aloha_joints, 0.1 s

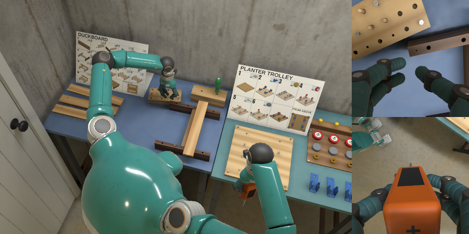R joints 134 102 -89 129 128 -102 84, 256 -300 392, 3 0 -100, 89 -46 3, 35, tips 0 -25 144, 12 27 146, -12 28 146. L joints 92 76 -98 92 -78 68 -43, 480 361 125, 2 0 -100, 26 -96 1, 12, tips 0 15 145, 12 -14 147, -12 -14 147. Torso joints 488. Base. Camera -256 -487 1483, 40 43 -81, 73 -69 -1
[1.607, 1.330, -1.706, 1.614, -1.365, 1.192, -0.748, 0.10, 0.000, 0.015, 0.145, 0.012, -0.014, 0.147, -0.012, -0.014, 0.147, 2.344, 1.785, -1.557, 2.250, 2.238, -1.787, 1.459, 0.28, 0.000, -0.025, 0.144, 0.012, 0.027, 0.146, -0.012, 0.028, 0.146, 0.488, 0.000, 0.000, 0.000]

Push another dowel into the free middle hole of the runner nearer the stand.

[1.565, 1.280, -1.702, 1.393, -1.311, 1.204, -0.744, 0.10, 0.000, 0.016, 0.146, 0.012, -0.013, 0.147, -0.012, -0.014, 0.147, 2.340, 1.781, -1.560, 2.248, 2.237, -1.785, 1.458, 0.16, 0.000, 0.009, 0.128, 0.012, -0.003, 0.135, -0.012, -0.004, 0.134, 0.489, 0.000, 0.000, 0.000]
